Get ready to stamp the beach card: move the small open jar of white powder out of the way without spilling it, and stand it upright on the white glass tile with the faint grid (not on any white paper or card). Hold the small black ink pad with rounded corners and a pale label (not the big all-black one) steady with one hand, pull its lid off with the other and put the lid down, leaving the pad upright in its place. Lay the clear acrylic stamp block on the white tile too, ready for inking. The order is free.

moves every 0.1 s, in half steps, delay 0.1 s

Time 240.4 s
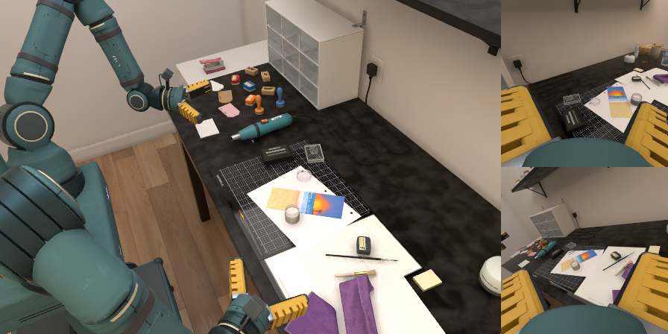C541 R496653352551507586584519449087e435575322 L457655502598507482481522404087e380573520

hold
L510506502499500504500
L526514502500500510500
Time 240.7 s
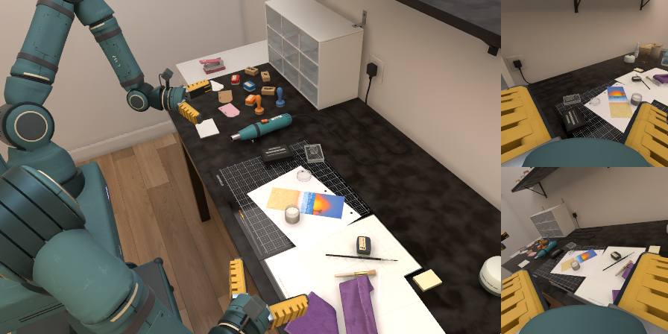C541 R496653352551507586584519449087e435575322 L457655502598507482481522404087e380573520

L548526504501498516500
L568538505500496524500
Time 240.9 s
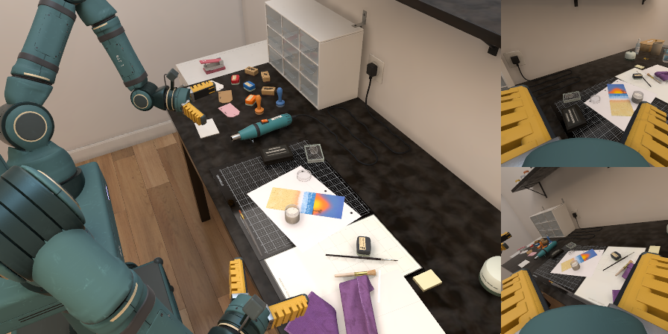C541 R496653352551507586584519449087e435575322 L461657503598512482480521404087e382573519

L580544507500496528500
L586548507499494530500
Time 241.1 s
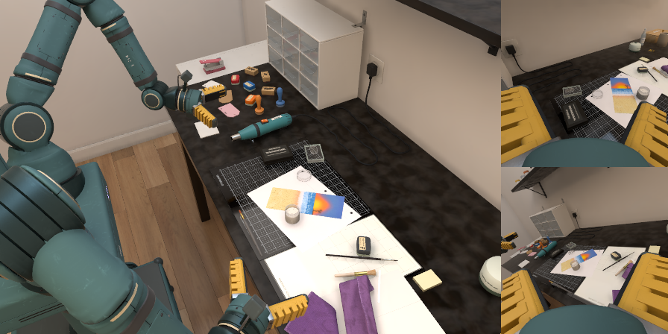C541 R496653352551507586584519449087e435575322 L469662503596521484479519404087e386574518

L588550506499494530500
L588550506499494530500
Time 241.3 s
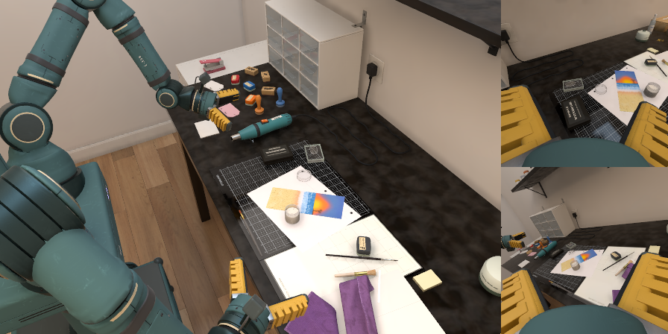C541 R496653352551507586584519449087e435575322 L479667504594532485479517404087e392576517

L586550505498492528500
L584550505498490526500
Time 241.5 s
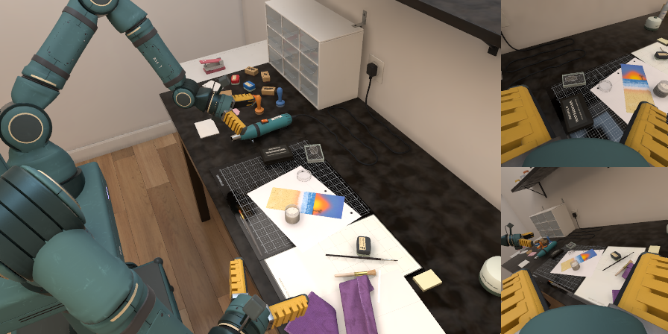C541 R496653352551507586584519449087e435575322 L486672505591540487479515403087e399580515

L586552505498490526500
L584554505496488524500
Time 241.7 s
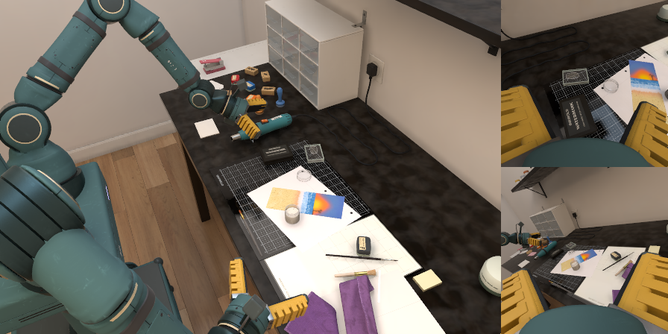C541 R496653352551507586584519449087e435575322 L498678505586550490482511402087e405584513

L584556505495486521500
L582556505493484517500
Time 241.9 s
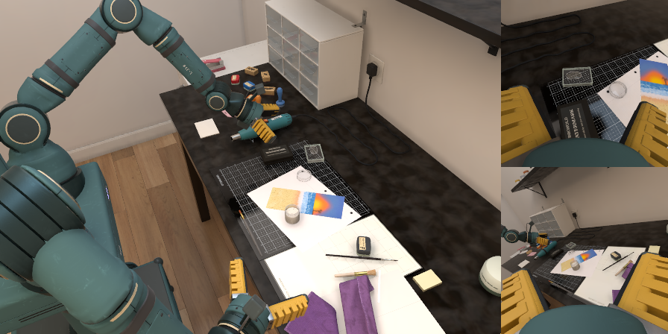C541 R496653352551507586584519449087e435575322 L507685506582557492486508401087e412590510

L577554502494482513500
L564548502494482509500e556554452
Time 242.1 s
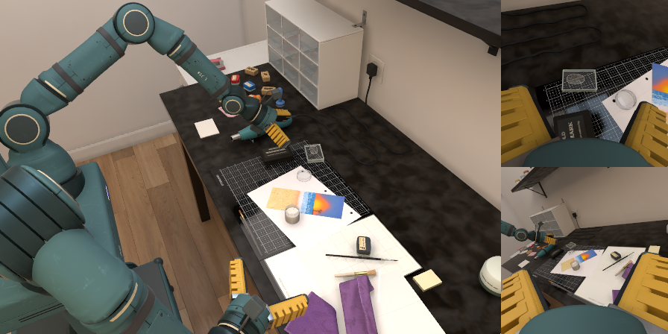C541 R496653352551507586584519449087e435575322 L516691506578562495491504400087e419597507

L550538502495484505500e546542453
L534526501495488503500e532532467
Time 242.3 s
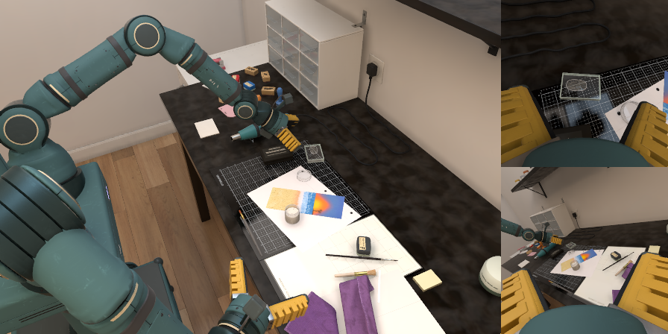C541 R496653352551507586584519449087e435575322 L523696506576564499497501400087e425603503

L518516501498492502500e517518480
Le507506491
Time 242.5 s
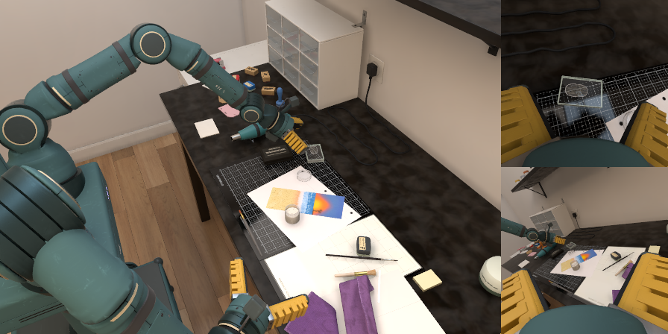C541 R496653352551507586584519449087e435575322 L526698507576565501501500400087e428607499

hold
L500500502
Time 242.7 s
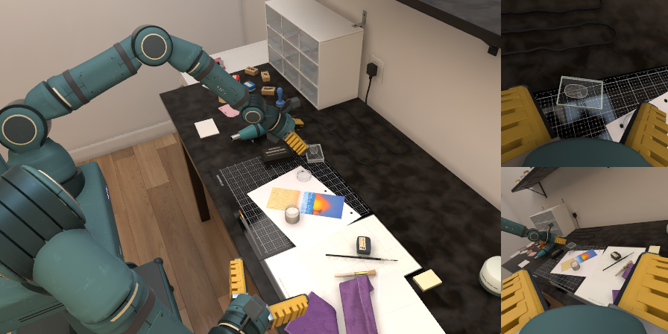C541 R496653352551507586584519449087e435575322 L526699506576565501502500400087e429608498

hold
L506506501
L516516501500502500500
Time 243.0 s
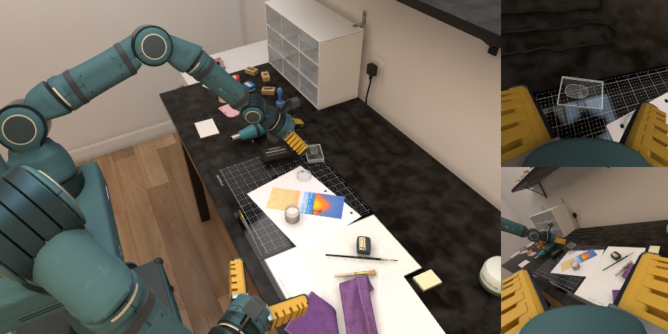C541 R496653352551507586584519449087e435575322 L526699507576565502502500400087e429608498

L524530500
L530540501500502500500
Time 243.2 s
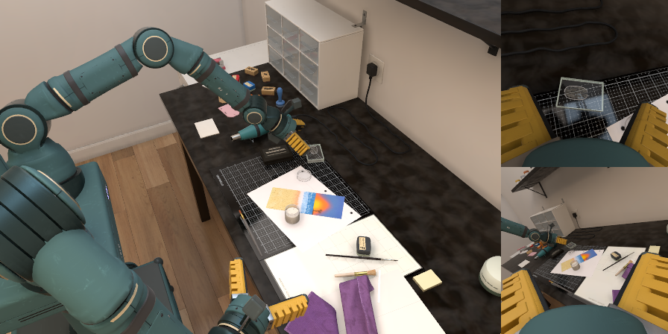C541 R496653352551507586584519449087e435575322 L527700506576565501502500400087e430611499

L526540502
L518536503
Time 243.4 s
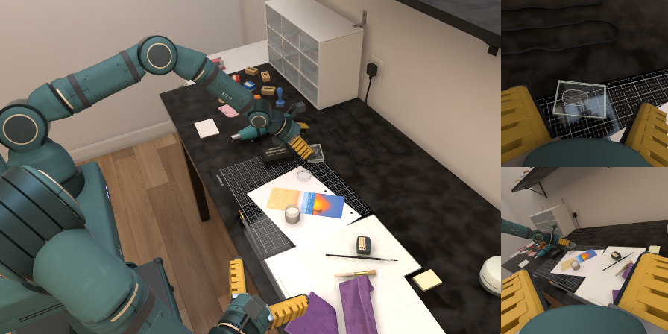C541 R496653352551507586584519449087e435575322 L531705506576566501501500400087e431617500

L510528502500502498500
L504520499
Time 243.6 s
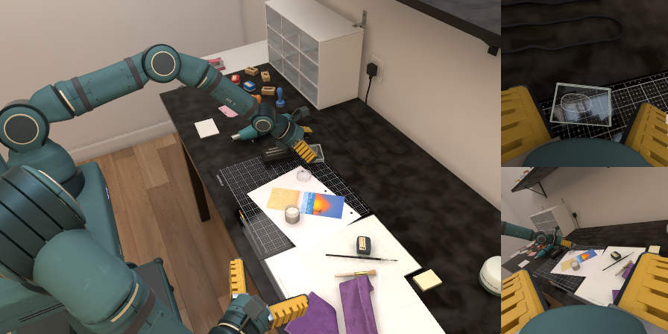C541 R496653352551507586584519449087e435575322 L533709507575566500501500400087e431623500

L500512500
hold
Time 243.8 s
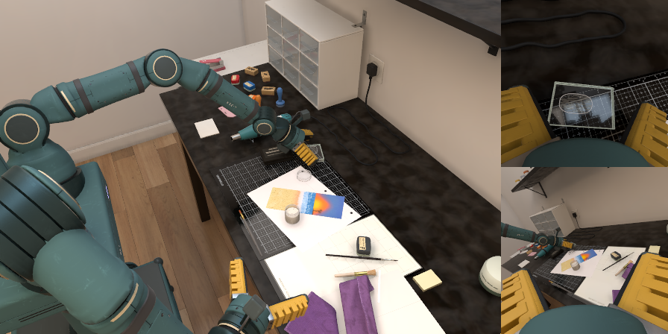C541 R496653352551507586584519449087e435575322 L534711507576565500500500400087e431626501

L500500500
L500500500500500500471
hold
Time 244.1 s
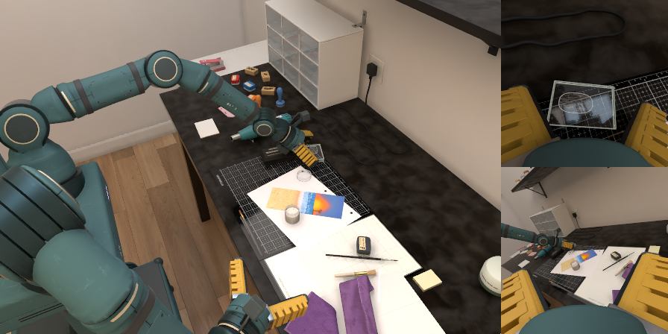C541 R496653352551507586584519449087e435575322 L534712507576565500500500400087e432626501

hold
hold
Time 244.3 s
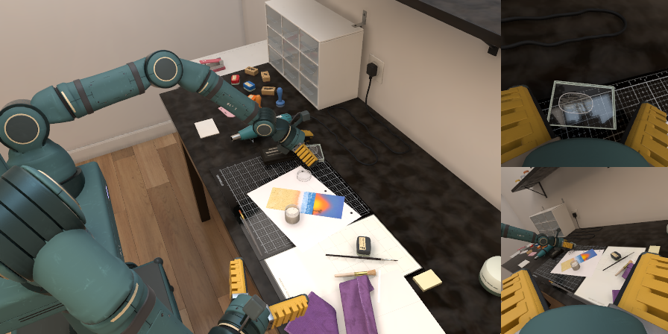C541 R496653352551507586584519449087e435575322 L534712507576565500500500400087e431626501

hold
hold
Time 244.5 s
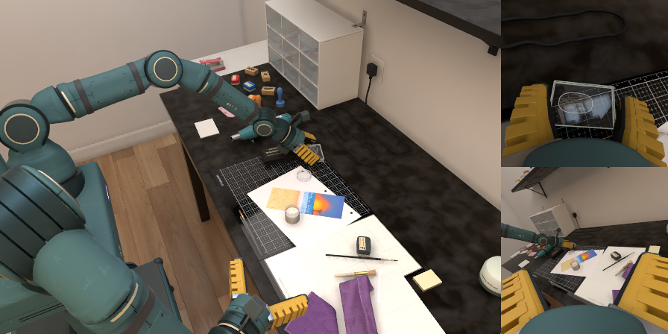C541 R496653352551507586584519449087e435575322 L534712507576565500500500400068e432626501

hold
hold
L499484494
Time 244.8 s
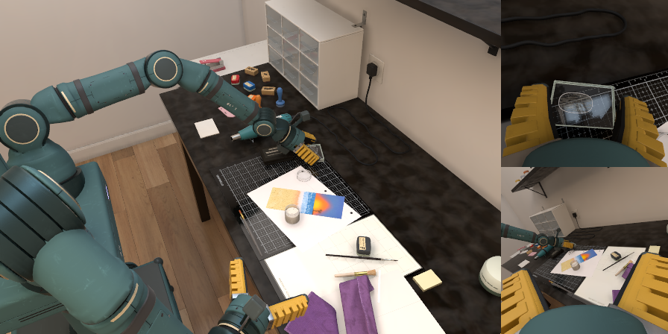C541 R496653352551507586584519449087e435575322 L534712507576565500500500400068e432626501

L498468486500502500500
L495452465500508500500
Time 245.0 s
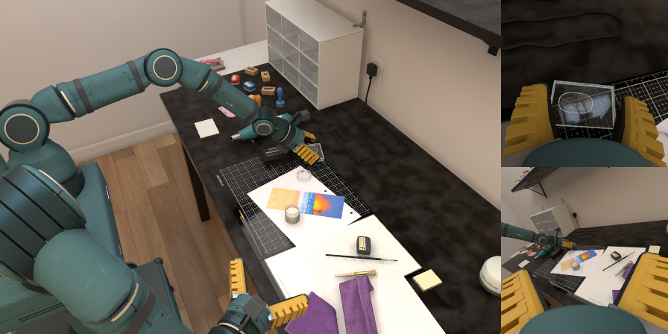C541 R496653352551507586584519449087e435575322 L534709506576565500499500400068e432625500

L489448440500514502500
L485450417500520500500
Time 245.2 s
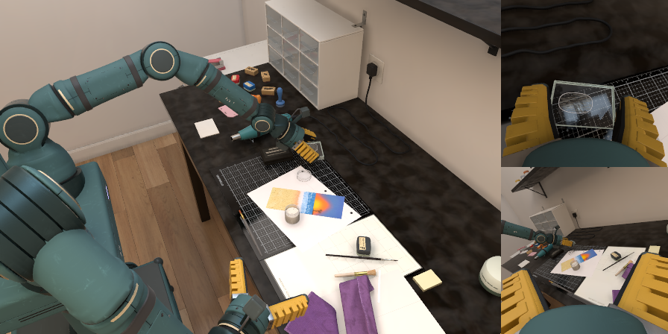C541 R496653352551507586584519449087e435575322 L533704501576565497496500400068e431620500

L483460402500524500500
L482472398500524500500
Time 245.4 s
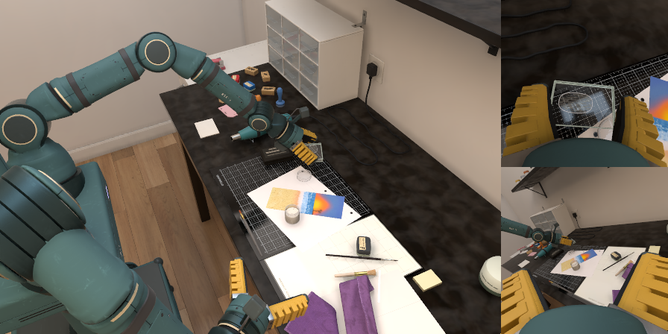C541 R496653352551507586584519449087e435575322 L531699491576565491488500401068e431612497

L482478396500524500500
L481484392500526500500
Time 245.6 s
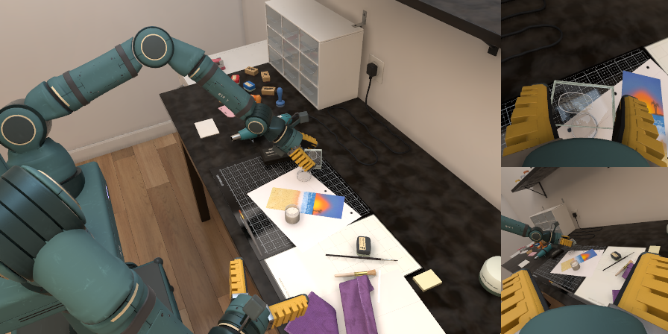C541 R496653352551507586584519449087e435575322 L530697483575565486481500402068e431608495

L480488394500526502500
L479492391498526502500
